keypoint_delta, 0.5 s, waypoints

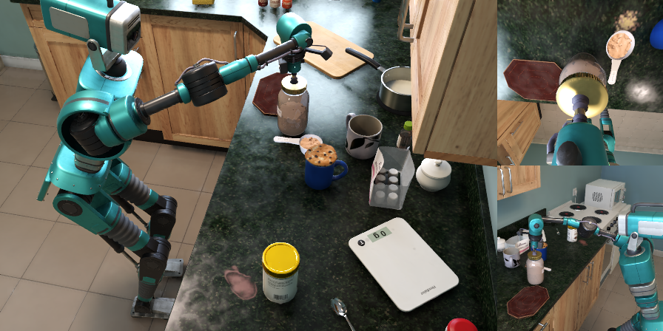R 110 847 1146, 7 100 3, 9 3 -100, 0. Camera 1012, -2 72 70, 100 3 0

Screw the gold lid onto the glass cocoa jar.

R506524499516500490479502509
